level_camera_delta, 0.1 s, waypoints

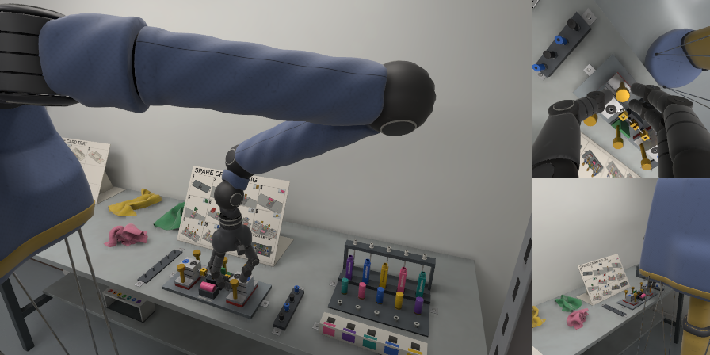R -107 642 806, 0 100 0, -94 -1 -35, 27, tips 0 -26 177, 15 24 178, -15 24 178. Base. Camera 1543, -1 38 92, 100 3 0

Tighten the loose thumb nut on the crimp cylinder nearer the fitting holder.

R499500501500407499499t500499500i500500500m500500500 B500500500
